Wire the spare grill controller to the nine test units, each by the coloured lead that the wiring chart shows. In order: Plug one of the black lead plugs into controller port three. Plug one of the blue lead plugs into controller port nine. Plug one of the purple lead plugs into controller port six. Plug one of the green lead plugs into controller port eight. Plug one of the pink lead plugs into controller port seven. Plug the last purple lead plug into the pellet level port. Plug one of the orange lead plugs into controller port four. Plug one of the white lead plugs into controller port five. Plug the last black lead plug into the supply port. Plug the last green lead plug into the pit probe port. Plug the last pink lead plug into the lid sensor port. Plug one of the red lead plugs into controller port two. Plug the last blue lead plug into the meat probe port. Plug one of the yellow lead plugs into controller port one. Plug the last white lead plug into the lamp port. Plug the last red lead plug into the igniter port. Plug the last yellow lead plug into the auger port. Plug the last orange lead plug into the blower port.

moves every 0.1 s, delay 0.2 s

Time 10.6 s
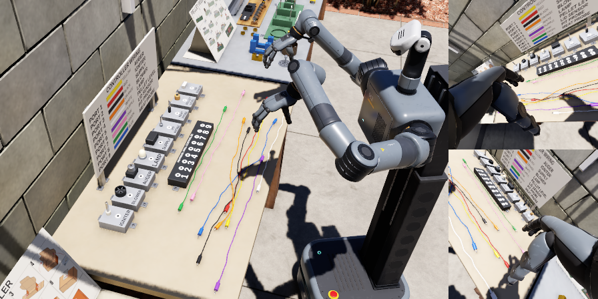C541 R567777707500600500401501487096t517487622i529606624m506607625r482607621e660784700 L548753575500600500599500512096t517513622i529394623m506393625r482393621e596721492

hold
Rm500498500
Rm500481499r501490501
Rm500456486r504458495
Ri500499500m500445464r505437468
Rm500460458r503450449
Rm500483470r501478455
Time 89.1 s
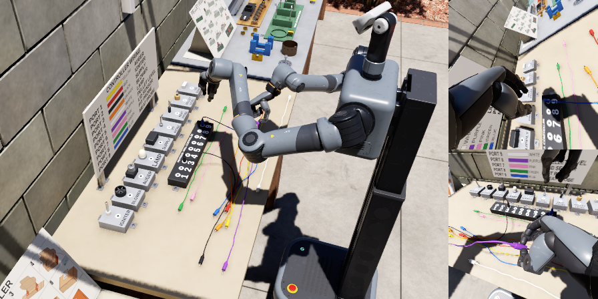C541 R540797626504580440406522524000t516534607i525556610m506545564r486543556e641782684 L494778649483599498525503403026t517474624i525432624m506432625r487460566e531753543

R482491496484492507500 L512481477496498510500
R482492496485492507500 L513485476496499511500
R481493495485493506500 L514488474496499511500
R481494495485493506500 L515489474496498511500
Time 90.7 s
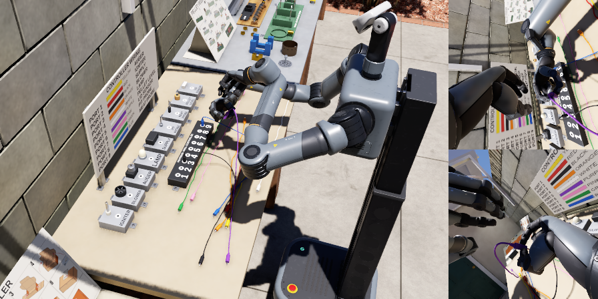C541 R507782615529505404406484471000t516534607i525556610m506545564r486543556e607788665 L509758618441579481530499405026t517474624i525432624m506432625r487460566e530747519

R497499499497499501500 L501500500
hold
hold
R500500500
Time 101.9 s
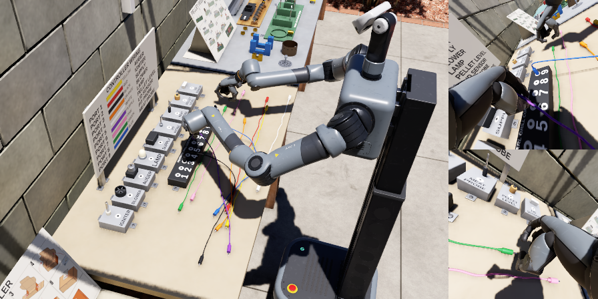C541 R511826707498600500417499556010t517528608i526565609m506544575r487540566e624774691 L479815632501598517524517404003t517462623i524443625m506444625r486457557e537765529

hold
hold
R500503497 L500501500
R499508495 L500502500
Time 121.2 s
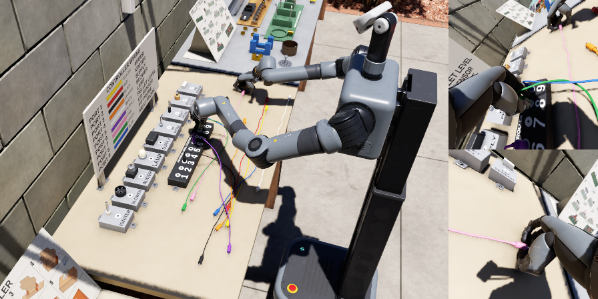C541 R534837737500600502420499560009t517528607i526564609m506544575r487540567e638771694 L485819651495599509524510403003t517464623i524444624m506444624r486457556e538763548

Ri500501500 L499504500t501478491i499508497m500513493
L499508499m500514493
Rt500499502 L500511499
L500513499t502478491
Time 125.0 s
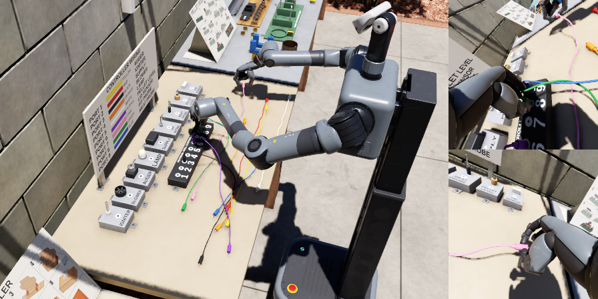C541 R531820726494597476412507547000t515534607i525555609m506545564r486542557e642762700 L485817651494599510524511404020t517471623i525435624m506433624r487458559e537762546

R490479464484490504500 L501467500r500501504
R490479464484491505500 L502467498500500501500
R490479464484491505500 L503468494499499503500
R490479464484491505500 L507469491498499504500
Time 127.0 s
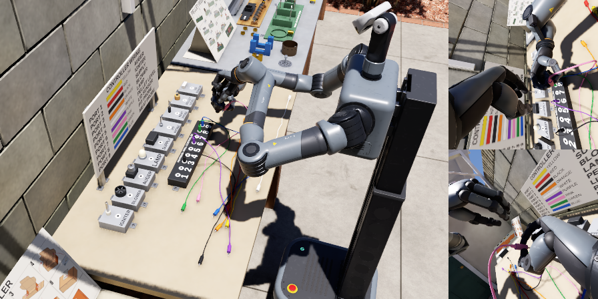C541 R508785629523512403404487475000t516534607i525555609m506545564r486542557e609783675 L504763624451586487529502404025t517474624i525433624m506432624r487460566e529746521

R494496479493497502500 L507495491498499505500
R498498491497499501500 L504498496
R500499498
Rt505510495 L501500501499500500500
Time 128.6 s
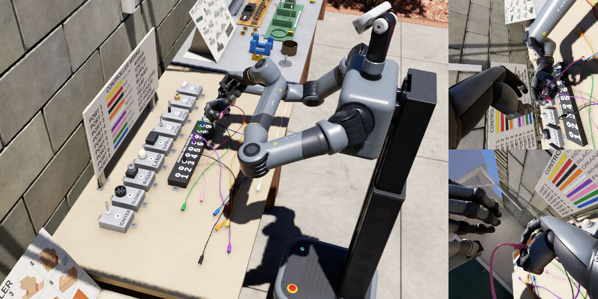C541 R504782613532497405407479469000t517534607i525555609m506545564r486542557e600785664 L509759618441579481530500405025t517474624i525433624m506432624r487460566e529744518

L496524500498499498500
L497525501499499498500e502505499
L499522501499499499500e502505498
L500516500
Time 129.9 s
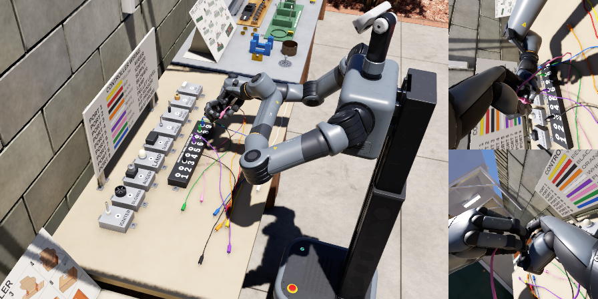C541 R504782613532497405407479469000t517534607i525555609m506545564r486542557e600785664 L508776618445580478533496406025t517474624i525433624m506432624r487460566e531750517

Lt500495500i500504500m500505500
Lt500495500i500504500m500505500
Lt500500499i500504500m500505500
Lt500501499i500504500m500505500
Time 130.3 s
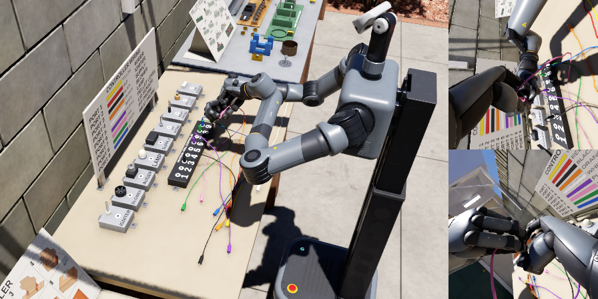C541 R504782613532497405407479469000t517534607i525555609m506545564r486542557e600785664 L508776618445580478533496406014t517468624i525437624m506438625r487460566e531750517

Lm500505500
Li500499500m500505500
R500500500 Lt500493498i500502499m500502498
Lt501486496i500506498m500504497r500500497
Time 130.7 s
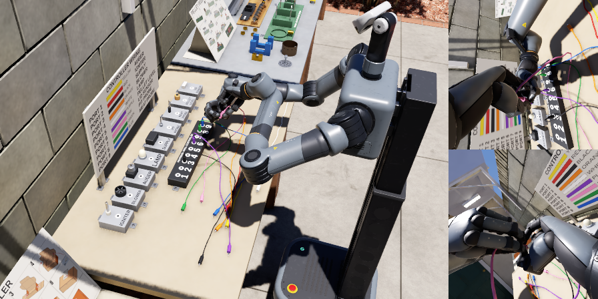C541 R504782613532497405407479469000t517534607i525555609m506545564r486542557e600785664 L508776618445580478533496406009t517468623i525441625m506444625r487460566e531750517

Lt502481494i499509497m500507495
Lt502484495r500500497
Lt501488496i499506498r500500497
Lt501491497i500505498m500506497r500500497
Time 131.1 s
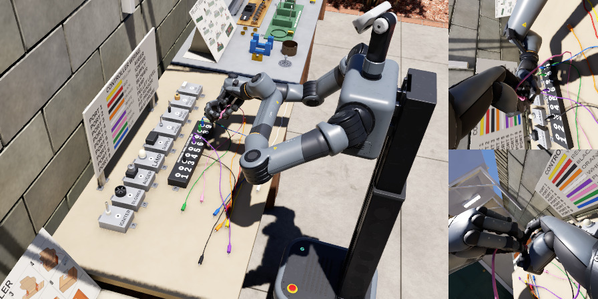C541 R504782613532497405407479469000t517534607i525555609m506545564r486542557e600785664 L508776618445580478533496406004t517464623i524443624m506445624r487460564e531750517

Lr500500497
Lr500500497
hold
hold
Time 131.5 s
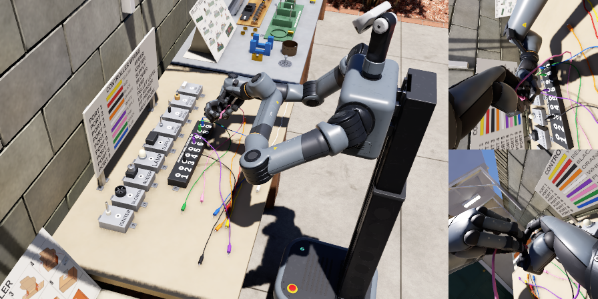C541 R504782613532497405407479469000t517534607i525555609m506545564r486542557e600785664 L508776618445580478533496406004t517465623i524443624m506445624r487460560e531750517

Rt502505498i500494497 Lr500499498
Rt499500500i500499500
Rt500499500i500501500
Rt500499500i500502500 Lr500498499
Rt501498500i500502500
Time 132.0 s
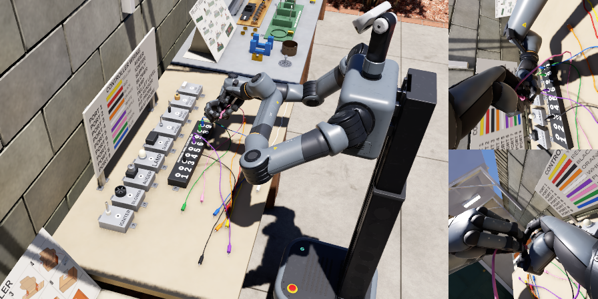C541 R504782613532497405407479469001t517533607i525556609m506545564r486542557e600785664 L508776618445580478533496406004t517465623i524443624m506445624r487459557e531750517

Rt501497500i500503500
Rt501494500i501508499m500499504r500499503
Rt501494500m500500506r500499505
Rt501494500i501504500m500500506r500499505
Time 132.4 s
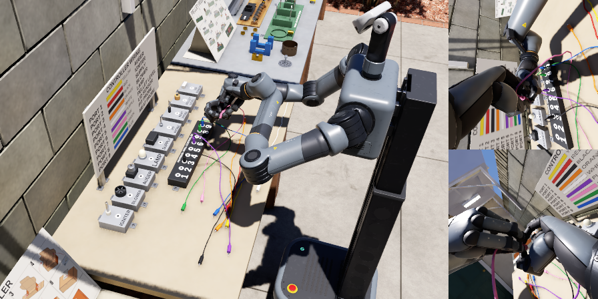C541 R504782613532497405407479469006t517530607i525559609m506545564r486542557e600785664 L508776618445580478533496406004t517464623i524443624m506445624r486457556e531750517

Rt500498500m500500506r500499505
Rt500501500m500499505r500499505 L500500500
hold
R499502500m500500502 L501498500
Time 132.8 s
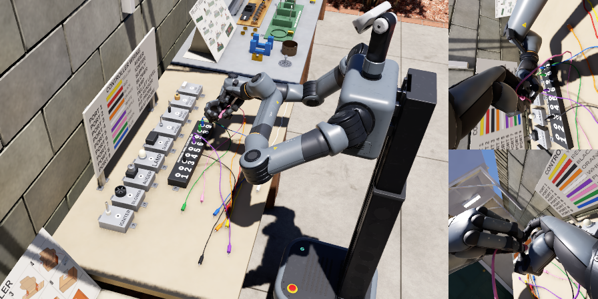C541 R504782613532497405407479469014t517524607i526565609m506544572r487541564e600785664 L508776618445580478533496406004t517464623i524443624m506445624r486457556e531750517

R496505501 L503496501
R493506507t500501500 L503495501
R491506516t500502500 L503496501
R491504521 L502497501
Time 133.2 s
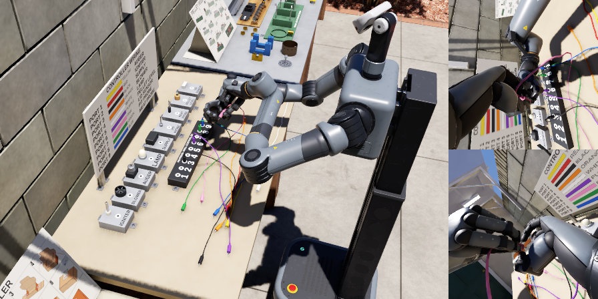C541 R503783614532497405407479469012t517526607i526565609m506544574r487540566e599784664 L509775618445580478533496406004t517464623i524443624m506445624r486457556e531750517

R492503522
R494502516
R497500507 L501500500
hold
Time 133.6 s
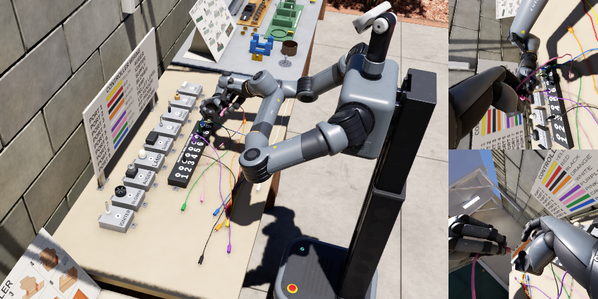C541 R499785623532497405407479469011t518527607i526565609m506544575r487540566e594780665 L509774618445580478533496406004t517464623i524443624m506445624r486457556e531750518

hold
hold
R505501506502501499500 L497501502501500498500t500491497
R512502513505503498500 L493502505502501496500
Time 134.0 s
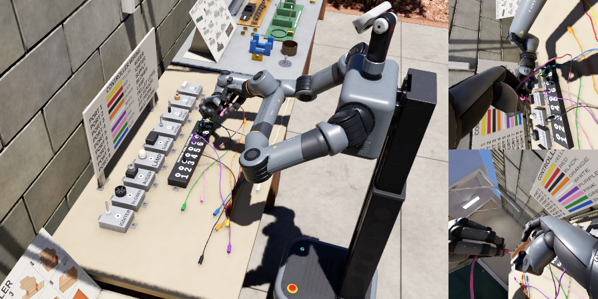C541 R498785623532498405407479469011t518527607i526565609m506544575r487540566e592779665 L509774618445580478533496406004t517464623i524443624m506445624r486457556e531750518

R521503524509505497500e533507524 L488503509504501493500
R529503533512507497500e543505531 L484504513505501491500
R534503538514508496500 L482505515506502489500
R536503539514508496500 L480505516506502488500
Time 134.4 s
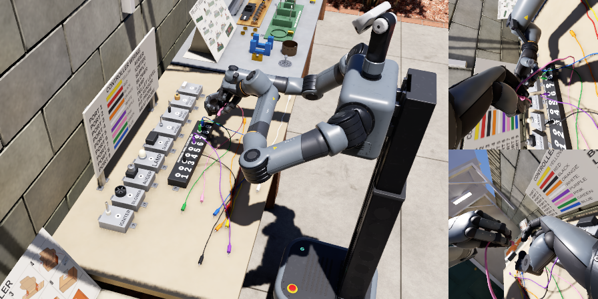C541 R504786631527506404405485473011t518528607i526565609m506544575r487540566e600781671 L505776621451585482532498405004t517464623i524443624m506445624r486457556e531750518

R536503539515508496500 L479506515506502488500t500489497i500505499m500507497
R535503538515509495500 L479506514507502489500t500487496i500506498m500508496
R535504538515509495500 L480508514507502489500t501485495i499507498
R536504539515508496500 L480511515506502488500
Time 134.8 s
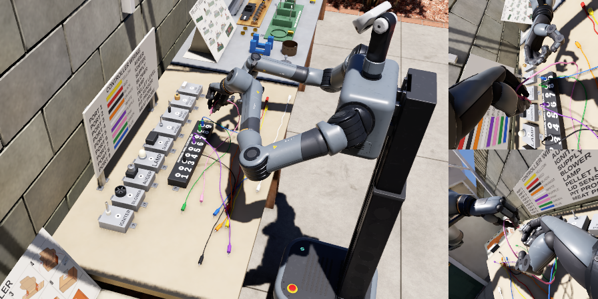C541 R519788649515527405402495483011t518528607i526565609m506544575r487540566e622781684 L497779628467594491529501404004t517464623i524443624m506445624r486457556e531751521

R535504539515508496500 L479514515506503488500t501486495m500509496
R535504538515508495500e542476514 L479517515506502489500
R535504538515508495500e541474511 L480519515506502489500
R535504538515508496500 L482520513506502490500
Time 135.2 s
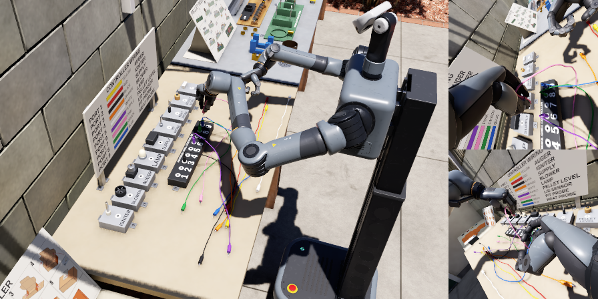C541 R534791666504547412400504497011t518528607i526565609m506544575r487540566e642774692 L489784635484599500526505403003t517464623i524444624m506445624r486457556e531752527

R535504538515508496500 L486523510505501493500
R535504537515508495500 L491526506503501495500
R534504537515509495500 L495529503
R534505537515509495500 L498531501
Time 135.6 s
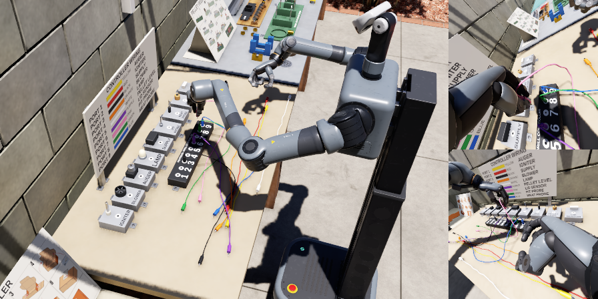C541 R549793684497566425401509511011t518528607i526565609m506544575r487540566e660763695 L482794641498600508524508403003t517464623i524444624m506445624r486457556e531754535

R533509536515508495500 L500530500t500489496i500506497m500507496
R532513534515508495500e526485491 L500528499t500491497i500504498m500506497
R531517533515509495500e524487489 L500524499
R531519532516509495500e521490488 L501520500
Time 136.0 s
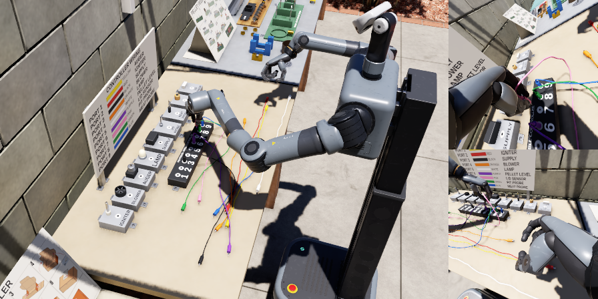C541 R563797701493582443404511527011t518528607i526565609m506544575r487540566e674755692 L482807642499600509524509403003t517464623i524444624m506445624r486457556e533758538

R530521532516508495500e520493487 L500514500
R530521532516509496500e517495487 L500508500
R530521532516509496500 L500503500
R529522531515509495500
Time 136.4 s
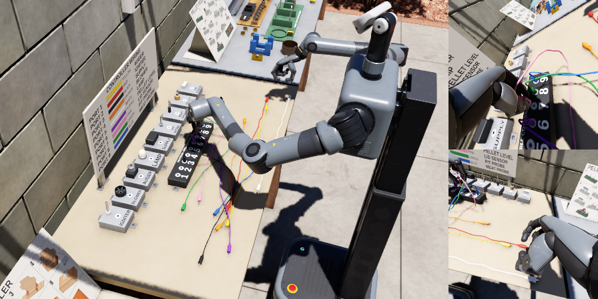C541 R575805714493592461409509540011t518528607i526565609m506544575r487540566e683751687 L482814642499600509524509403004t517465623i524443624m506445624r486457556e535761539

R524525525514508495500
R518528519514508496500
R510532510512507497500
R503532503509505497500
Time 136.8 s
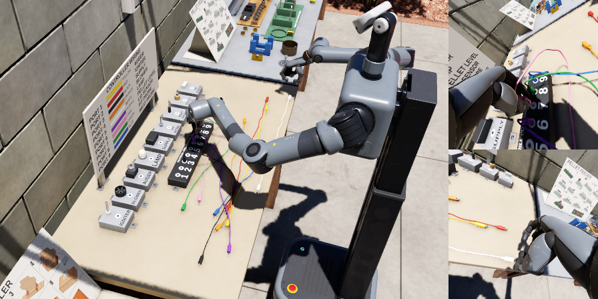C541 R588816729496599486416504554011t518528607i526565609m506544575r487540566e689751682 L482815642499600509524509403004t517465623i524443624m506445624r486457556e535761539

R500525499506503498500
R499516499504502499500
R500508499
R500502499501501500500
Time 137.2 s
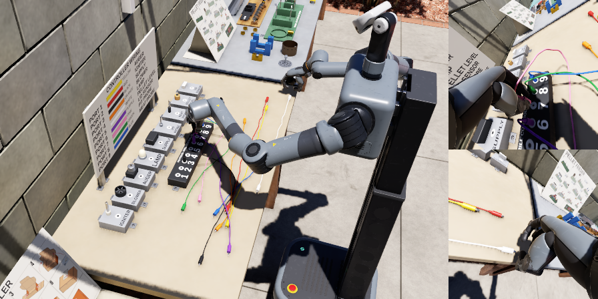C541 R590828731498600498419500559011t518528607i526565609m506544575r487540566e688760677 L482815642499600509524509403004t517465623i524443624m506445624r486457556e535761539

hold
hold
R500500500
hold
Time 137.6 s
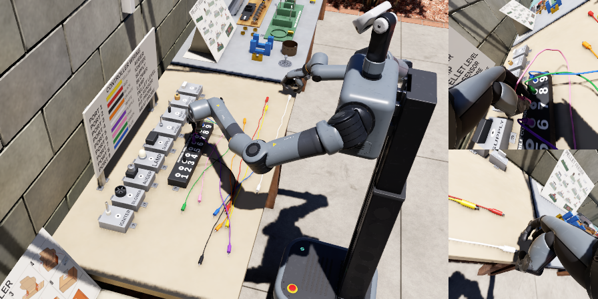C541 R589829731499600500420499560011t518528607i526565609m506544575r487540566e688762675 L482815642499600509524509403004t517465623i524443624m506445624r486457556e535761539

R499502498 L500501500
R498504494500499500500 L500502500
R497508491 L500503500
R496511488501499499500 L500503500
R496513490 L500503500
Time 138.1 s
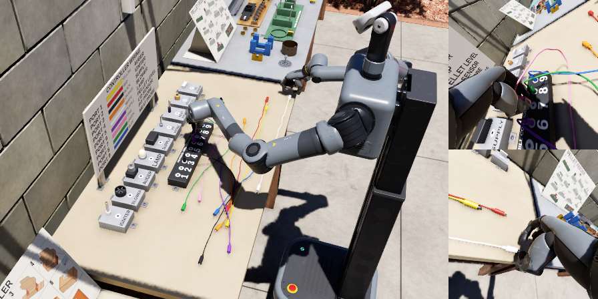C541 R589830730499600500420499560011t518528607i526565609m506544575r487540566e688763675 L482815642499600509524509403004t517465623i524443624m506445624r486457556e535761539

R498513495 L500503499
R497510499 L500503499
R494505501 L500504500
R492501502 L500504500
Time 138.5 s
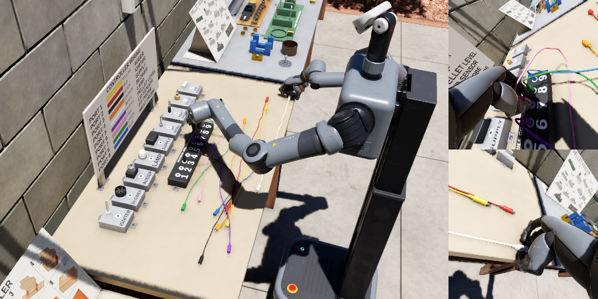C541 R588836726500600501419499559011t518528607i526565609m506544575r487540566e687767672 L482817642499600509524509403004t517465623i524443624m506445624r486457556e536762540

R492500503 L500504500
R491500503
R490500503 Lt501489497i500505499m500507497
R491498503 L500502500t501487496i500506498m500508496
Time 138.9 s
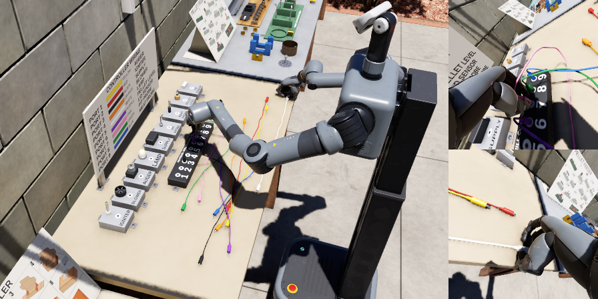C541 R584837727500600501419499559011t518528607i526565609m506544575r487540566e684769674 L482818642499600509524509403003t517464623i524443624m506445624r486457556e536762540

R494496502 Lt502486495i499507497
R497491500 Lm500509495
R500484499
R501479500 Lt501486495
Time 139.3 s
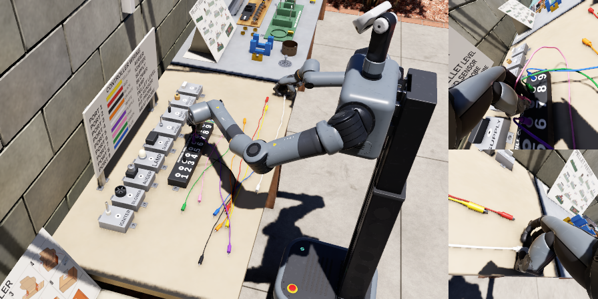C541 R581835728499600501419499559011t518528607i526565609m506544575r487540566e681770675 L482818642499600509524509403003t517464623i524444624m506445624r486457556e536762540

R501477500
R500482500
hold
R500498500
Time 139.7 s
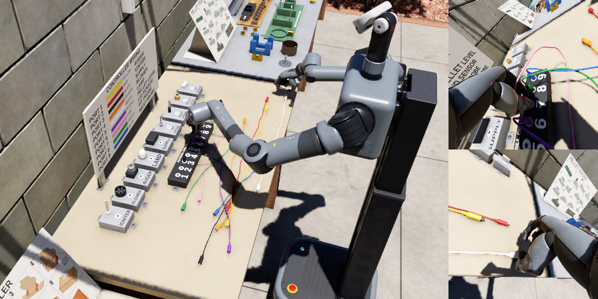C541 R581827728499600501419499559011t518528607i526565609m506544575r487540566e683766677 L482818642499600509524509403003t517464623i524444624m506446624r486457556e536762540

R500500500
hold
L500503499t501480492i499510496m500511494
L500507499t501478491i499511496m500512494
L500510499
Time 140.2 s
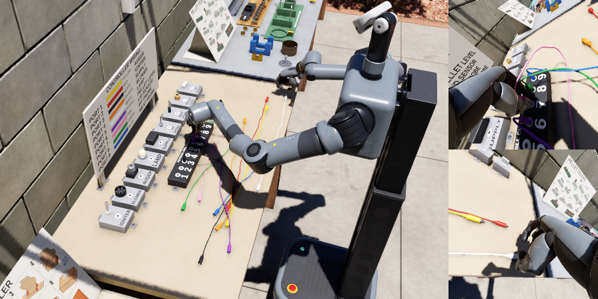C541 R581825728499600501419499559011t518528607i526565609m506544575r487540566e684765677 L482818642499600509524509403003t517464623i524444624m506446624r486457556e536762540

L500512498t502478491
L500514498
L500516498
L499514498
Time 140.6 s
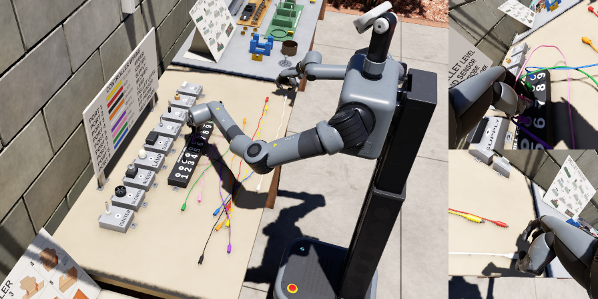C541 R582825728499600501419499559011t518528607i526565609m506544575r487540566e684765677 L482820641499600509524509403002t517463622i524444624m506445624r486457556e536763540

L499513498
Lt503478490m500511494
hold
hold
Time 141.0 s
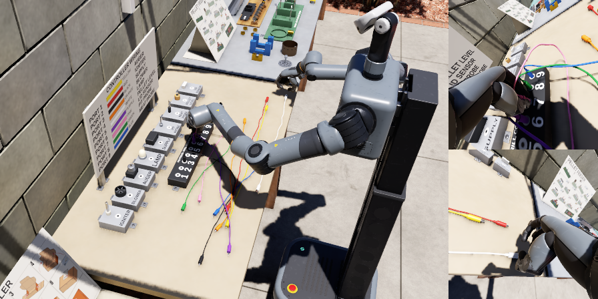C541 R582825727499600501419499559011t518528607i526565609m506544575r487540566e684765677 L482821641498599510524510403001t518463622i524444624m506445624r486457556e537763541

R498497501 L500506499500500499500t501489496i500506498m500506497
R498492501 L500501500t500500501i500501500m500501500
R498485501 L500500500500500500500t500501500i500499500m500499500
R500479500 L500500500t500501500
R501475499 L500497500t500501500i500498500m500498500
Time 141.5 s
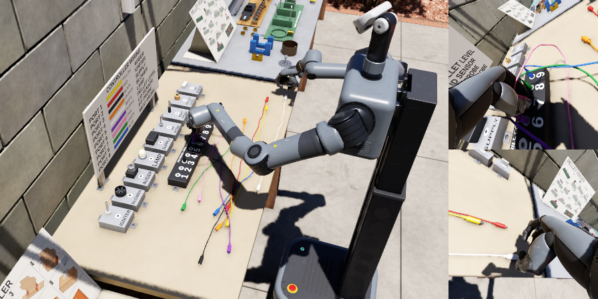C541 R581823728499600501419499559011t518528607i526565609m506544575r487540566e684765677 L482821641499599510524510403004t518464623i524443624m506445624r486457556e537763540

R500474500 L500492500t500502500i500498500m500497500
R500474500e504487507 L500481500t499509500i501492500m500489500r500502504e494492494
R500474500 L500470500t499509501i501492500m500488500r500503506
R500474500 L501460498500499500500t499506501m500492501r500502507
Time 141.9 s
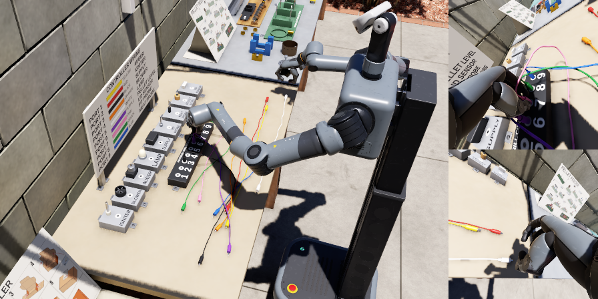C541 R581812728499600501419499559011t518528607i526565609m506544575r487540566e686761679 L482819641498599510524510403009t518467623i525440624m506441624r486457556e536763540

R500474500 L501456495m500498501r500501506
R500475500 L502460485499496499500r500500504
R500477500 L503469474499493499500m500501500r500500503
R500482499 L504479462499491499500
